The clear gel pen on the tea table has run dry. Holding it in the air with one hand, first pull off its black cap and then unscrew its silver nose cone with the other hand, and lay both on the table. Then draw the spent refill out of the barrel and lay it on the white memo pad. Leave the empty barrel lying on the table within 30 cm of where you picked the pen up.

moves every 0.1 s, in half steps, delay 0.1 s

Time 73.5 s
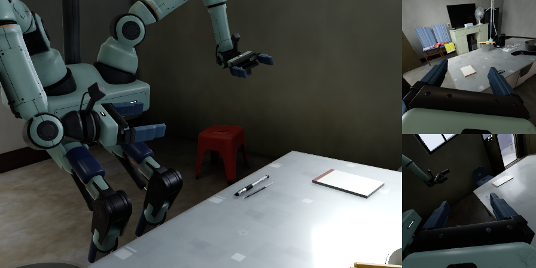C516 R473551454580507559554533423094e401478436 L549537559537507407412533467094e506462603

hold
R510506503495498503500 L499500496503500500500
R522512511490496507500 L498502490508500504500
R544524521480492514500 L496502481513500508500
R560532529474488518500 L494504475518502512500
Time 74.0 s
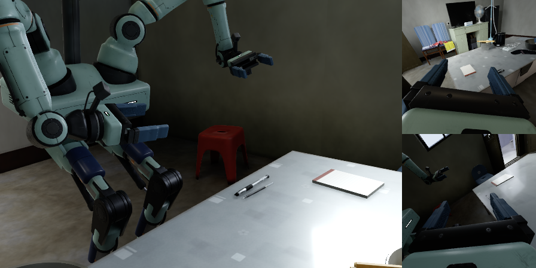C516 R475552455579511560555531422094e402478437 L549537558537510408411533468094e505461602

R573540534466486521500 L491504470522502514500
R576542535464486523500 L490506468523502516500
R577542534463486524500 L489506466523500516500
R576542532464486525500 L491506467525500514500
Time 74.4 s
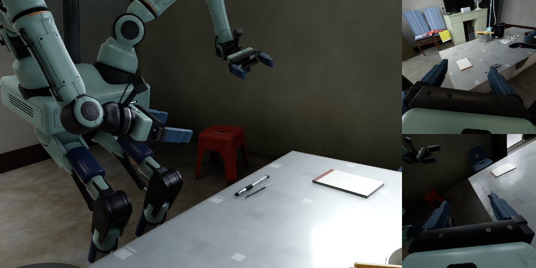C516 R488559462571533562558523422094e412475441 L547538553535525410408529472094e502454598

R576542532464486525500 L491504467525502514500
R575542533464486525500 L491504467525502514500
R573540531464486525500 L490504468523502516500
R575540530464486525500 L489504466524502513500
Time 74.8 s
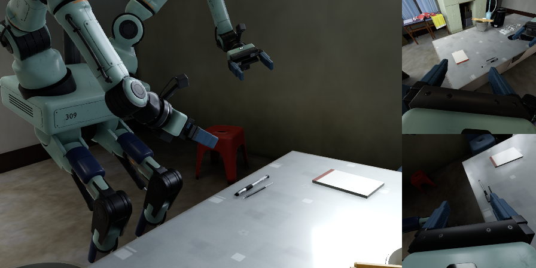C516 R499566467560554559562515423094e424473448 L546539547532539414406525477094e498447593

R574540529464486525500 L490504468525502514500
R575540530463486524500 L489504466525502514500
R574540529463486524500 L490504468523502516500
R574540529463486524500 L490504468523502516500
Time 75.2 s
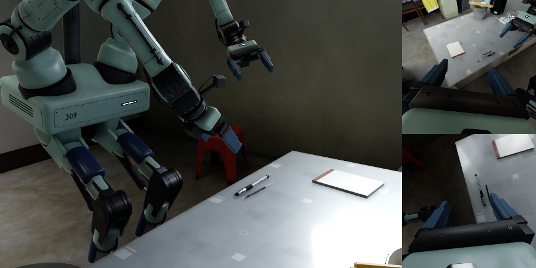C516 R514574473544576548567507427094e440474461 L544540541526556421404518481094e493442589

R573538527464486523500 L490504468523502516500
R570536527466486521500 L490502468525500514500
R559530522471490518500 L488502469524502513500
R543522516477492516500 L490502472521502512500
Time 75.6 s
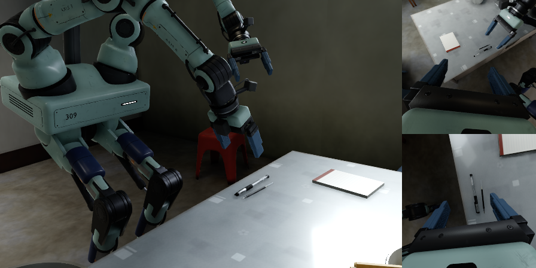C516 R527581478529590533573502432094e454481479 L542541535519569430402512484094e490439586

R527512510487496509500 L492502479517500510500
R513506505493498505500 L496502483513500508500
L498500490508500504500
L499500496504500502500
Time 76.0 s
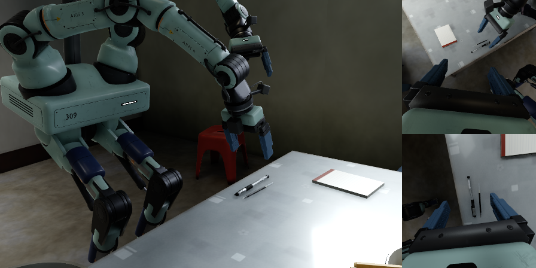C516 R532583480523594526575500434094e459489487 L541541531515576437401508486094e488437584

hold
hold
hold
R504524502500500500460
R508548504500500500460
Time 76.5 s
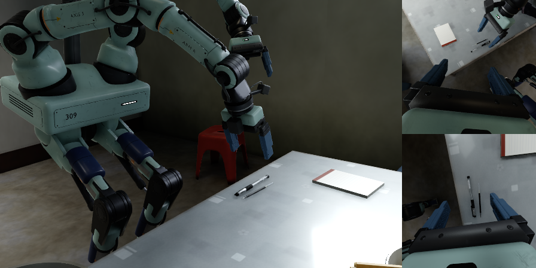C516 R532583480523594526575500434094e459489488 L541541531514577438401507486094e488437584

R512580506498500501460
R515590507499500498468
R510588508
R505572504
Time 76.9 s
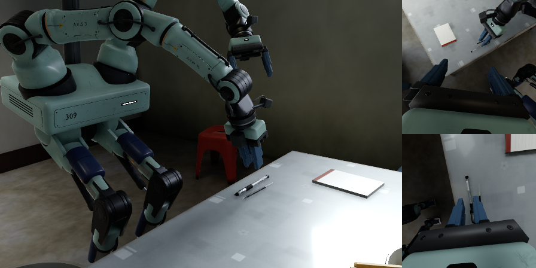C516 R534592480522594526575500434022e461500488 L541541531514577438401507486094e488437584

R504550502500500500500
R502534499
R502518499
hold
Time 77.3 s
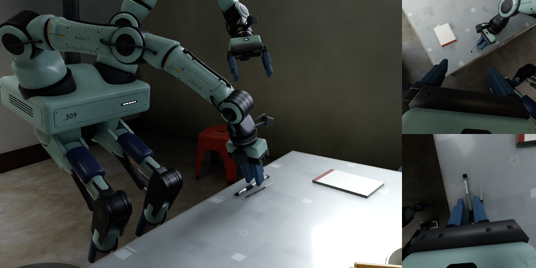C516 R535605481522594526575500434022e460513488 L541541531514577438401507486094e488437584

hold
hold
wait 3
R500500500500500500478 L500500500500500500460
L500500500500500500460
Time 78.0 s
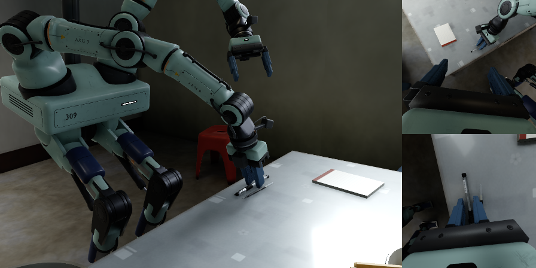C516 R535606481523594526575500434022e460514488 L541541531514577438401507486094e488437584

L500500500500500500460
L500500500500500500476
hold
hold
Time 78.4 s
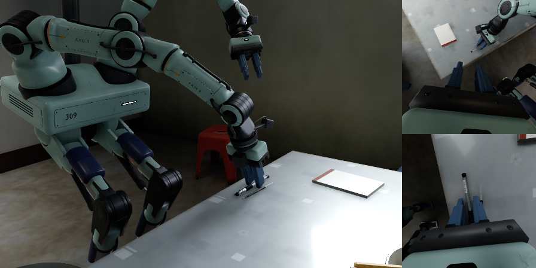C516 R535606481523594526575500434022e460514488 L541541531514577438401507486030e488437584

hold
hold
R500488500500502500500
R500468500503504500500
R500454497507514500500
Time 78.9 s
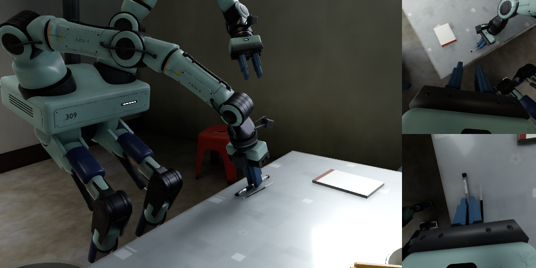C516 R535606481523594526575500434008e460514488 L541541531514577438401507486030e488437584

R499456491516524501500
R495470486521534502500
R497480485526538502500
R496486483524540500500
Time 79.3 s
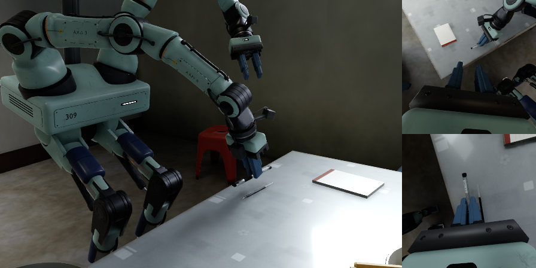C516 R535598480526592530566506425008e460505485 L541541531514577438401507486030e488437584

R497488485524540500500
R498488484524540500500
R498490484526538502500
R498490484526538502500
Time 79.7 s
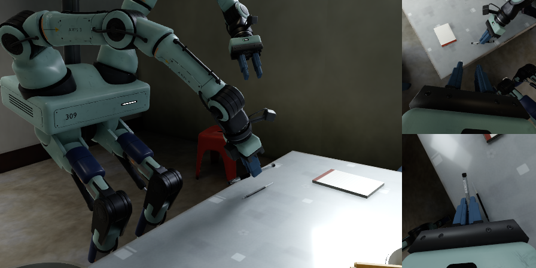C516 R534596478532588535549517414008e458502480 L541541531514577438401507486030e488437584

R497490485526538502500
R498488484524540500500
R497490482523540501500
R497488482523540501500 L499502496501500502500
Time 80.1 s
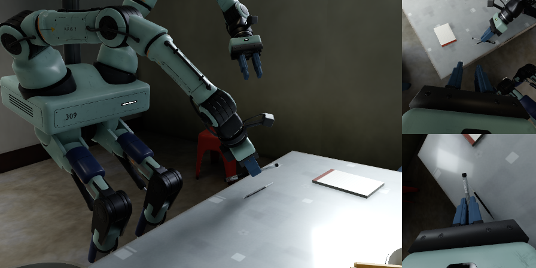C516 R534594474542581540524533409008e455500475 L541541531514577438401507486030e488437584

R497490482526538502500e486488480 L498506487504500502500
R497488482524538500500 L496510473508500504500
R497490482526538502500 L492514461509500506500
R499486481524540500500 L492516450513502508500
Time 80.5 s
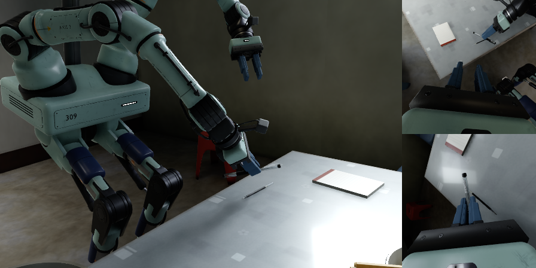C516 R533592472550576541504545411008e453498471 L541542530514578439401506486030e488438583

R499488481526540502500 L489524439517502510500
R498490480523540501500 L491528431518502512500
R498490480524538503500 L488528428518500512500
R498490480524538500500 L488528428518500512500
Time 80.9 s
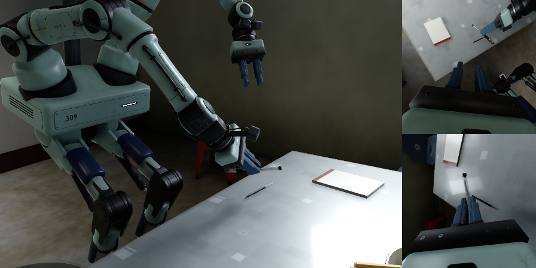C516 R533590468561570538480559422008e450495466 L539546519508585447401501487030e492441578

R499490481524538500500 L487528426520500511500
R497492482520532501500 L490522441516500508500
L495512465511500505500
hold
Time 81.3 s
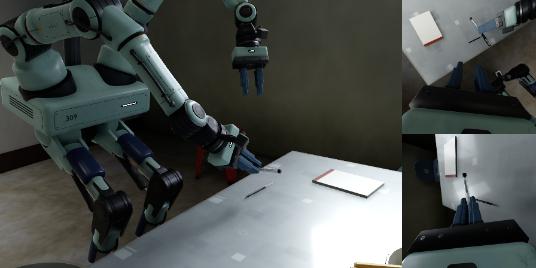C516 R533588464569565533463569438008e446493461 L537551506501590457401496488030e495445566

R500498500500502500500 L499500498
hold
hold
hold
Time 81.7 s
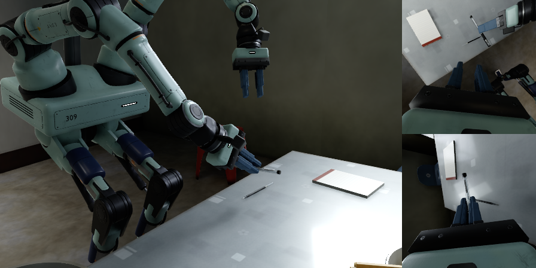C516 R533588464569565531461570441008e445493461 L536551504501591459401495488030e496445564

R500496493510512500500 L497510475506500505500
R498492487517526500500 L492520450513500508500
R498490480523538501500 L488528428518502512500
R497490478524540500500 L487528426520502511500
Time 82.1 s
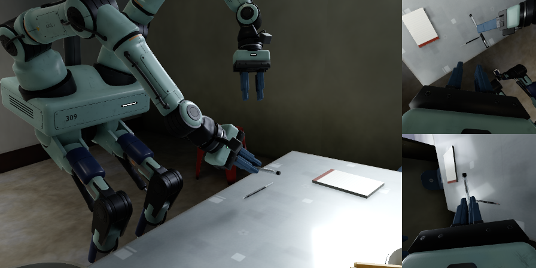C516 R532587462572563529456574449008e444493460 L536553499498593463401493487030e496447560

R495490479526540502500 L488526428521502512500
R495490479526538502500 L487526426521500512500
R495490479526538502500 L487526426518500512500
R497492478524538500500 L488528428518500512500
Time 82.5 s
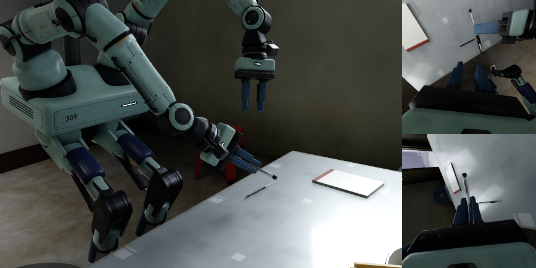C516 R532585458578560520445579473008e440492455 L534558486490596475402486487030e497455545

R497492478523540501500 L488526428518502512500
R496492476523540501500 L488526428520502511500
R496490476524540503500 L489526432517502510500
R494492477526540502500 L490528441514500510500
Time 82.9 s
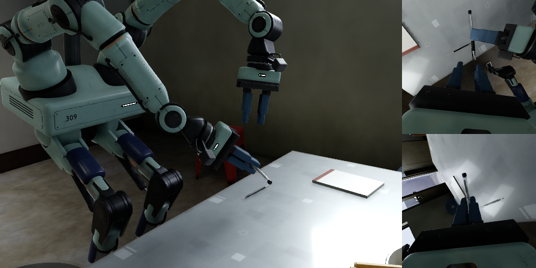C516 R531584455581558511442581496008e438490454 L532562475483597485403481486030e497467530

R495492479526540502500 L491528453510500508500
R495492479523538501500 L492530464508500504500
R496492481520534501500 L493534473
R496494483516526501500 L493536480
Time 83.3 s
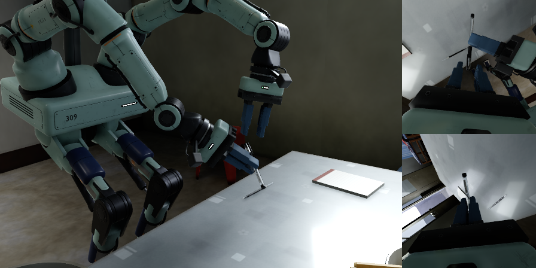C516 R530582451581558498444579526008e439487455 L530568465478597493404478485030e496482521

R496496491510516500500 L495534486
L495528489
R500500500 L497520492
L498516494
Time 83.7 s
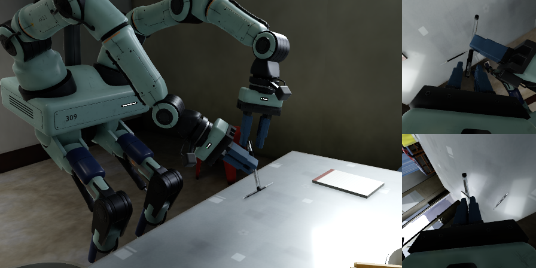C516 R529582449581559494447577535008e440485456 L529573462478597494404478485030e496488519

L499510496
hold
hold
hold
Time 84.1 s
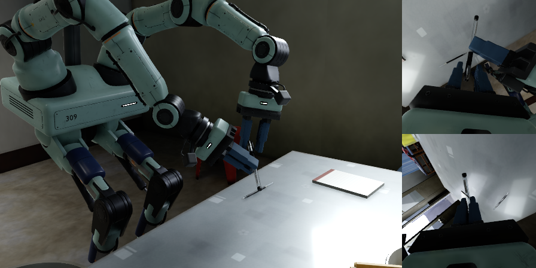C516 R530582449581559494447577535008e440485457 L528575461479597493404478485030e495491518

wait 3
L503500500500500500470
L504500502
hold
hold
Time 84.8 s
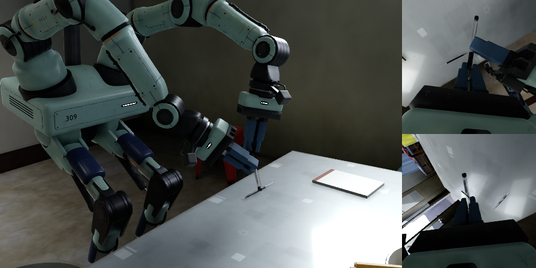C516 R530582449581559494447577535008e440485457 L529575461479597493404478485012e495491518

hold
L501500502
L501496509
L501490519
L500484532
